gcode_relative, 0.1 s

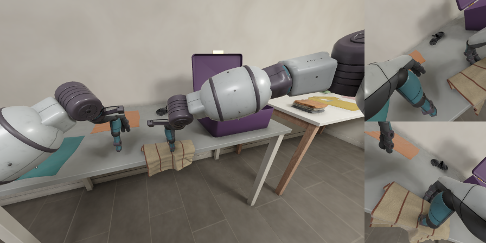R 784 -116 821, 2 0 -100, 100 -9 2, 48, tips 22 25 153, 30 93 154, 6 94 154. L 813 94 881, 6 -8 -99, -99 15 -8, 109, tips 21 7 153, 30 -122 155, 6 -123 155. Base. Head -16 28. Camera 278 -25 1211, 85 -24 -47, -28 -96 0

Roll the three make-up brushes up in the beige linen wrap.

T1 G91 G1 X-0.1 Y0.1 Z-0.4 A0.0 B0.0 C0.0 S32.7
